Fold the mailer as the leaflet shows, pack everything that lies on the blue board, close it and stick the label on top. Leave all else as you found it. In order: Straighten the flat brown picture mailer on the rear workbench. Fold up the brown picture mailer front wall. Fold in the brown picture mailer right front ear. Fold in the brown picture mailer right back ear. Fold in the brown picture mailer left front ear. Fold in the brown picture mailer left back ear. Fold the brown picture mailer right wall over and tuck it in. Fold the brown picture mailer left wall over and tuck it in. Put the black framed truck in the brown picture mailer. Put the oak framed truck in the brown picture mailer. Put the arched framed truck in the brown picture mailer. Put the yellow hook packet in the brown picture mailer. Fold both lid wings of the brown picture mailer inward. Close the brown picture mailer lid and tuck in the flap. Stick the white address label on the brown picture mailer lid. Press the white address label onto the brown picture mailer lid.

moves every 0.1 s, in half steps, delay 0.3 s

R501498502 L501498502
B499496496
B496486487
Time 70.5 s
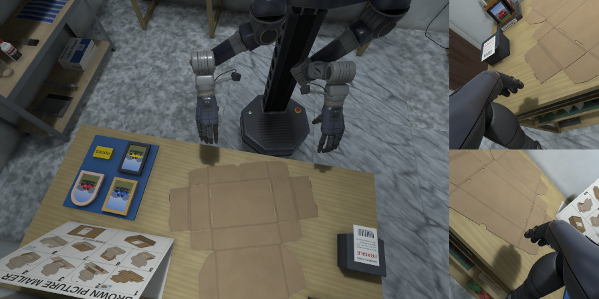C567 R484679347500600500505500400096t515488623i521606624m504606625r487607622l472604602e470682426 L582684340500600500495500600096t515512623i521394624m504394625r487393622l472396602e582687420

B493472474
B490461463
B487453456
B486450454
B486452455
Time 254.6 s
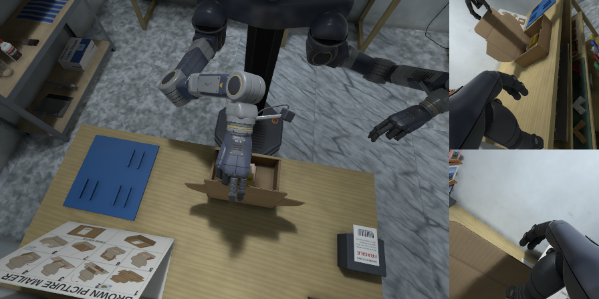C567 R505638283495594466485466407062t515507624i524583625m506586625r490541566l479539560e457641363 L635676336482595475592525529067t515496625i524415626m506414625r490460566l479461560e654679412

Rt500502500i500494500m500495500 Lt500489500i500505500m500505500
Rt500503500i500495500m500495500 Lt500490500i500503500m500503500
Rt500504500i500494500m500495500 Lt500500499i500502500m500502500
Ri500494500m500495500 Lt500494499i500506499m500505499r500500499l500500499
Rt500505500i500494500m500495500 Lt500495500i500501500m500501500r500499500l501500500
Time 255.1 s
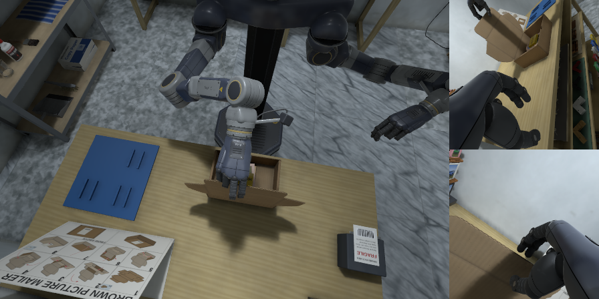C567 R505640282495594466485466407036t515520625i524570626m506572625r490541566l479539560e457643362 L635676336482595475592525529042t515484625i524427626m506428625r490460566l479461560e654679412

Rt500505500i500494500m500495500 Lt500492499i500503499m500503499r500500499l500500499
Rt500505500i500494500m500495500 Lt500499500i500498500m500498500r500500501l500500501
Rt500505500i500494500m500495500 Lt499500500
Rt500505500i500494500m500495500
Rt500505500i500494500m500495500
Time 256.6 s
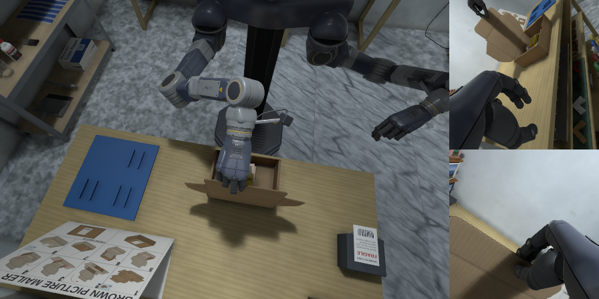C567 R505640282495594466485466407000t515536624i525551626m506551624r490540564l479539558e457643362 L635676336482595475592525529032t515477624i524430625m506430625r490460566l479461560e654679412

R502510527465500504500r500500497l500500498e466538513
R502514527464500505500r500500497l500500498e469536514 Le502502496
R502518527465500507500
R500522523465500507500r500501497l500501498
R501528521465500507500
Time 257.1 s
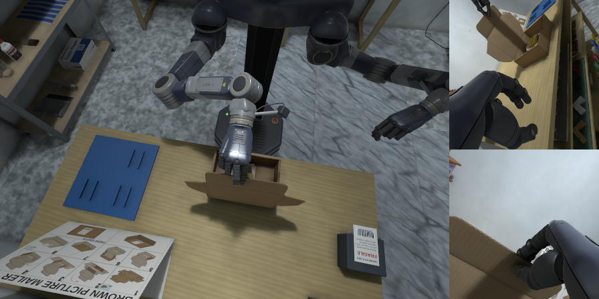C567 R505641287491580441486440421000t515537624i524551626m507551624r490540560l479540554e449649365 L635677336482595475592526529032t515477624i524430625m506430625r490460566l479461560e654678412

R501532521465500507500
R501534521465500507500r499501499l500501499e480538517
R500536519465500507500
R499540514466500506500
R498544513465500504500m499492496r500502499
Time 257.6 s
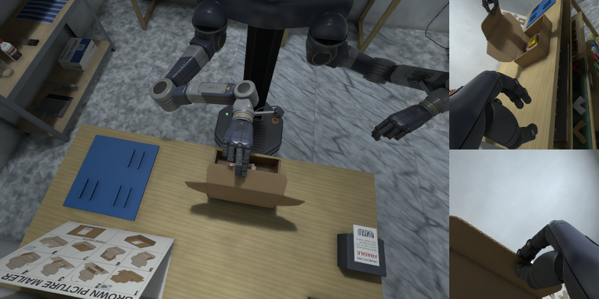C567 R507644293487555418491417445000t515538624i524551626m507551624r490541557l479541552e443660369 L635676336482595475592526529032t515477624i524430625m506430625r490460566l479461560e654679412

R498548508465502504500e497542514
R497554502466502506500e502536511
R498556497466500506500e507534508
R496562486466500506500e514532503
R495560480472500508500t501515494i497490496m499495497
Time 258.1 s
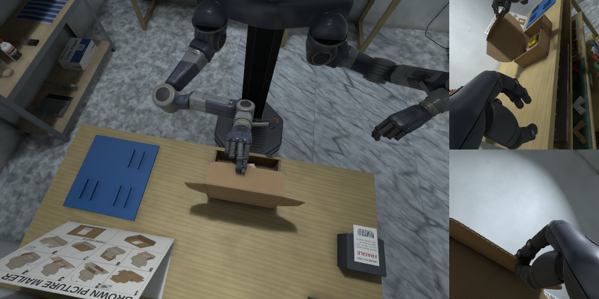C567 R507653297484524404495403476000t515538624i524551626m507551623r490543556l478542551e440671373 L635676336482595475592526529032t515477624i524430625m506430625r490460566l479461560e654679412

R498526492490500503500t500506498i499497499m499497499
R500490507513500499500t500499500i500499500m500498499
R500466512524502497500t500498500i499500500m500499499
R500456507526502496500t500497499i499501499m500501499
R498450504526500496500t500496500i500503500m500504500e493468492
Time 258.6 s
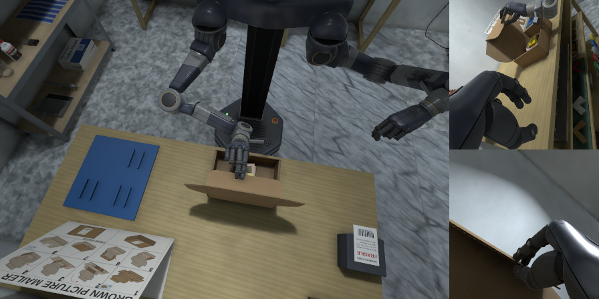C567 R507661295484501401499400499002t516537624i525554627m508554625r490543556l478542551e442677374 L635676336482595475592525529032t515477624i524430625m506430625r490460566l479461560e654679412

R497452499526500496500t500489500i500516498m500512501r500498503l501498502
R498470501517500497500t500488500i500522498m499515501r500499503l501497503
R499488510t499492500m499512501r500498506l500498505 L496498500501498502500
R501484544501500497500i500507499r500499503 L482496490506490510500
R500474574502500492500i500499501l500500503e493502504 L469494476514484520500
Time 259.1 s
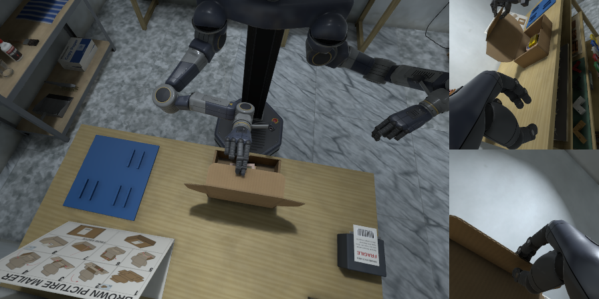C567 R507650296484525404495403476017t516529624i524560627m508561624r490542557l479540552e440671373 L635676336482595475592526529032t515477624i524430625m506430625r490460566l479461560e654679412

R484482563505498481500r500500502 L464492470516480523500
R465498535508496470500l501500502 L463492469516478523500
R455508518509496464500r500500502 L463494469514478524500
R454510513509496464500r500500502l500500502 L464494470514478524500
R456510512509496464500r500500502e477530535 L464494470516478523500
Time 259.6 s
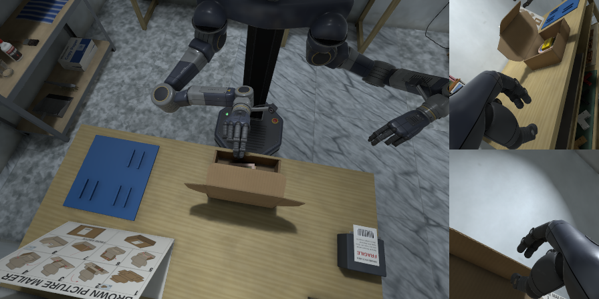C567 R505647308489530405486405472032t515523624i524571626m507570625r490541562l478539557e438672375 L628675331471594482583534544032t515477624i524430625m506430625r490460566l479461560e653680409

R455510511509496464500r500500502l500500501e478528537 L465494472516478523500
R455510511509496464500e480530540 L463494473514480524500e496510493
R455510511509496464500r500499501e481532542 L462494472515480526500
R455510511509496464500e482534544 L464494470517478525500
R455512511509496464500e483532545 L465494472516478523500
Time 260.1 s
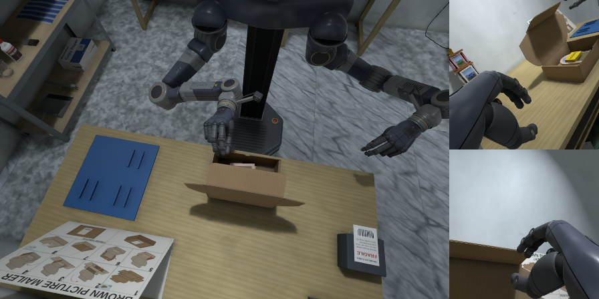C567 R493651311507540409454420461032t515523624i524571626m507570625r490541565l478539559e431683387 L617674321451586489561543567032t515477624i524430625m506430625r490460566l479461560e651684406

R455510511509496464500e486532546 L463494473514478524500
R455510511509494464500e489528548 L463494473514478524500
R456512512509494464500e489528548 L465494472516478523500
R456512512509496464500e491526547 L463496473516478523500
R455512511509496464500e496524547 L463496473514480524500
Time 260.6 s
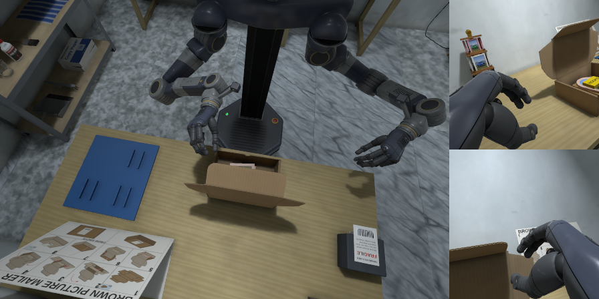C567 R481654314526543413432444452032t515523624i524571626m507570625r490540566l478539559e427691399 L606672313434574490535542584032t515477624i524430625m506430625r490460566l479461560e649687404

R455512511509496464500e496522547 L463494473514478524500
R454514509510496466500 L463494473516478523500
R454514504510494466500 L463494473516478523500
R455518495510490466500 L463496473517478525500
R454522481509486469500 L463496473515478526500
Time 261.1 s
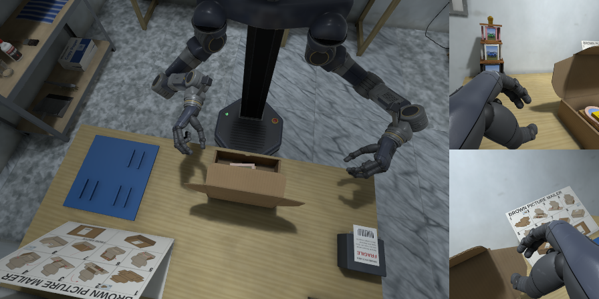C567 R471657316542539418421471446032t515523624i524571626m507570625r490540566l478539559e426697410 L597670305422561486510535593032t515477624i524430625m506430625r490460566l479461560e647690403

R456526454509480476500e486490520 L463496473516478523500
R460530429506474483500e477472500 L463496473516478523500
R465532411502470492500e475460478 L459494471514480524500
R473528409501472497500e479456461 L456494466514480524500
R485516444500484500500e489470469 L447496455516480523500
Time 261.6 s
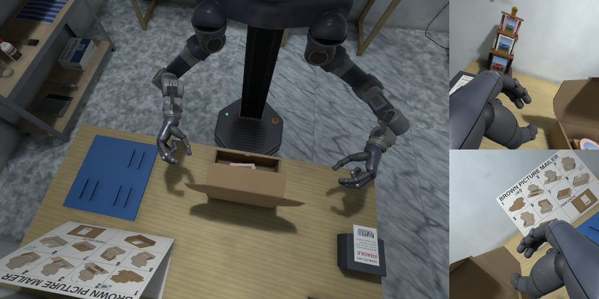C567 R460663309562532429425498434032t515523624i524571626m507570625r490540566l478539559e424699419 L586669297414546477484519597032t515477624i524430625m506430625r490460566l479461560e646690400

R497504483 L438496446514482520500
L432496438507488512500e476480421
R504498502498500501500 L436496436e470480422
L459498459
hold
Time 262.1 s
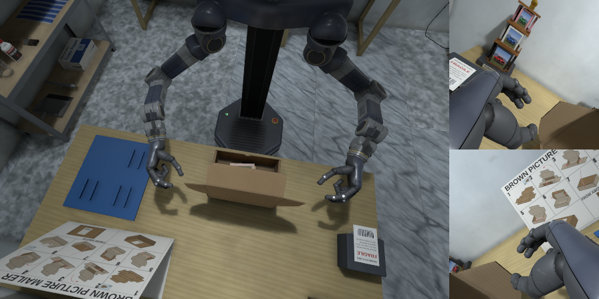C567 R455668294574530440437500423032t515523624i524571626m507570625r490540566l478539559e420691413 L569667282411531467466501594032t515477624i524430625m506430625r490460566l479461560e643686384

hold
hold
hold
hold
R500500500
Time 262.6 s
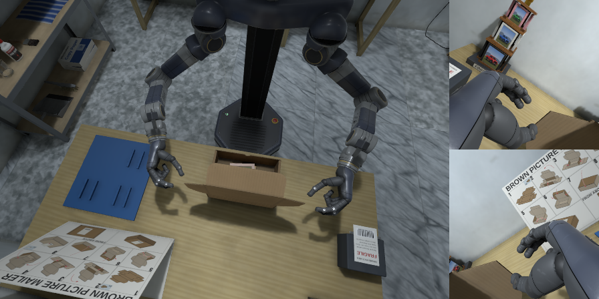C567 R455668294574530440437500423032t515523624i524571626m507570625r490540566l478539559e420691413 L564667276411531466465501594032t515477624i524430625m506430625r490460566l479461560e640684378

R501500502
hold
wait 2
R514498492 L478500495
R527498484 L454498490
R533500480 L446498495
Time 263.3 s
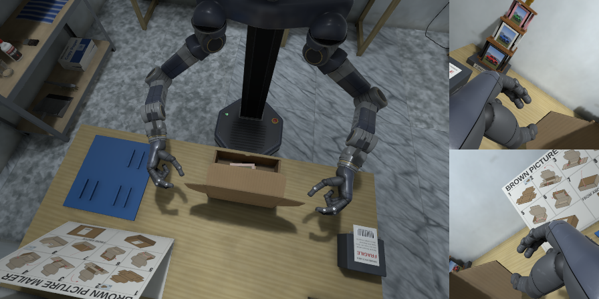C567 R455668294574530439437500423032t515523624i524571626m507570625r490540566l478539559e420691413 L564667276411531466465500594032t515477624i524430625m506430625r490460566l479461560e640685378

R533500485 L450500502e480502475
R534498491 L469498507
R533496497
R522496498 L501498502
hold
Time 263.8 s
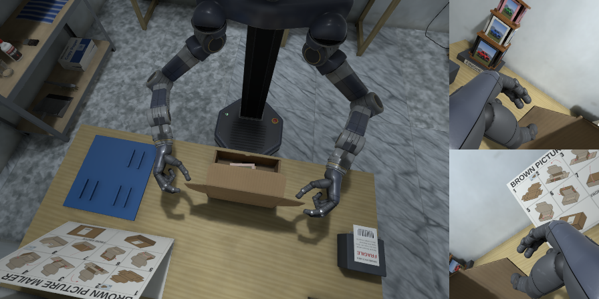C567 R462668290574530440437500423032t515523624i524571626m507570625r490540566l478539559e422691408 L554668275411531467465500594032t515477624i524430625m506430625r490460566l479461560e636685372

hold
Lt500496500i500503500m500504500
Li500504500
Lt500496500m500504500
Lt500496500i500504500m500504500
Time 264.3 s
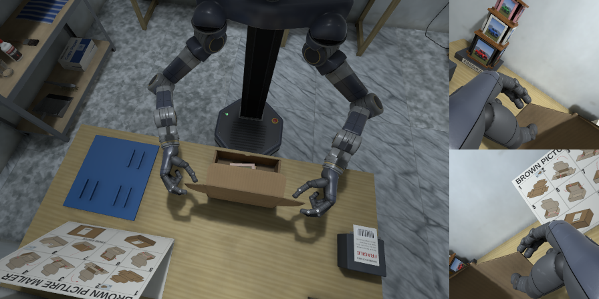C567 R467668289574530439437500423032t515523624i524571626m507570625r490540566l478539559e424692406 L553667275411531466465500594032t515477624i524430625m506430625r490460566l479461560e635685372

Li500504500m500504500
Lt500497500i500504500m500504500
Lt500497500i500504500m500504500
Lt500497500i500504500m500504500
Lt500497500i500504500m500504500
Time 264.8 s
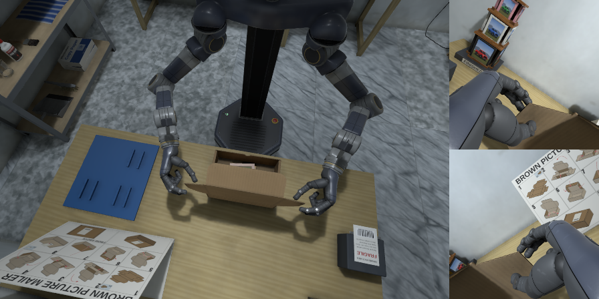C567 R466668289574530439437500423032t515523624i524571626m507570625r490540566l478539559e424692406 L553667275411531466465500594019t515471624i524436625m506437625r490460566l479461560e635685372

Lt500496500i500504500m500505500
Li500504500m500505500
Lt500496500i500504500m500505500
Lt500496500i500504500m500505500
Lt500498500i500505500m500500499
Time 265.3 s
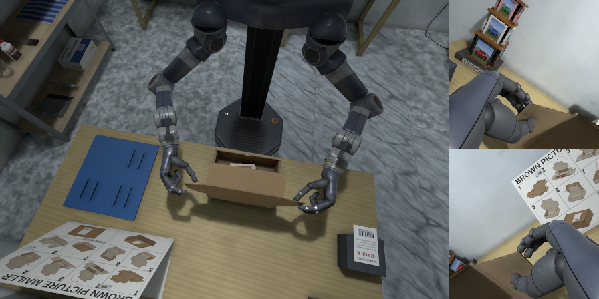C567 R466668289574530439437500423032t515523624i524571626m507570625r490540566l478539559e424692406 L553667275411531466465500594009t515466624i524442625m506443625r490460566l479461560e635685372

Lt500499500i500501500m500501499
Lt501492497i499502498m500505497r500500498l500500498
Lt502484494i498505497m499509496r500500497l501500497
Lt502479492i498508497m499511495
Rt500503500i500495499m499496500 Lt502481493i498508497r500500497l501499497
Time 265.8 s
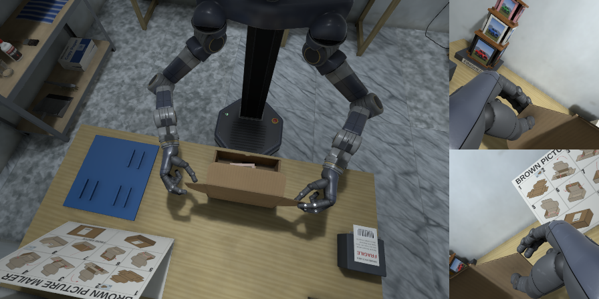C567 R466668289574530439437500423032t515523624i524571626m507570625r490540566l478539559e424692406 L553667275411531466465500594003t515464625i524447626m506445625r490460566l479461560e635685372

Rt500504500i500494499 Lm499511495r500500497
Rt500504500i500495500m500496500 Ll500500498
Rt500504500i500496500m500496500 Lr500500497l500500498
Rt500503500i500496500m500496500 Ll500500498
Rt500503500i500495500m500496500
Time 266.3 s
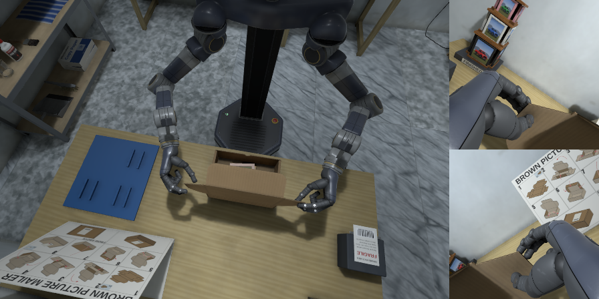C567 R466668289574530439437500423026t515525624i524567625m506567625r490540566l478539559e424692406 L553667275411531467465501594000t515461624i523448625m506447625r490460562l479460556e635685372

Rt500504500m500496500 Lr500499497l500499498
Ri500496500m500496500
Rt500504500i500495500m500496500
Rt500504500i500495500m500496500 Lm500511494r499499499l500499499
Rt500504500i500495500m500496500
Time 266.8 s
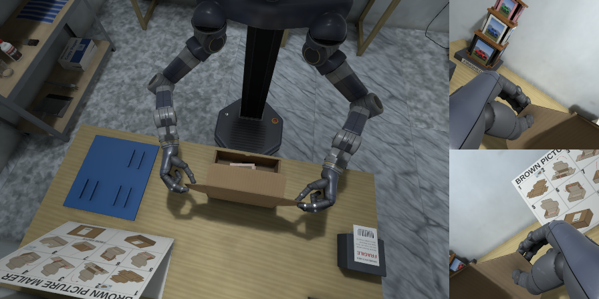C567 R466668289574530439437500423015t515530624i524560625m506562625r490540566l478539559e424692406 L553667275411531467465501594000t515462624i523448624m505447625r490460559l479460553e635685372

Rt500504500i500495500m500495500
Rt500504500i500495500m500495500 Lr500498499l500500499
Rt500499500i500499500m500495500
Rt501508497i499496498m500498498r500500499
Rt502516494i498493496m499496496r500500497l501500498
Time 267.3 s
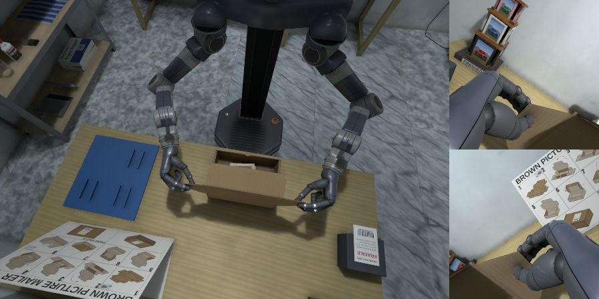C567 R466668289574530439437500423004t515536624i524554626m506555625r490540566l478539559e424692406 L553667275411531467465501594000t515462624i523448624m507447625r490458557l478458552e635685372

Rt503523491i497491496m499493495
Rr500500497l501501497
Rt502519493m500492496r500500497
Ri498491496r500500497l501500497
Rr500500497l500500498
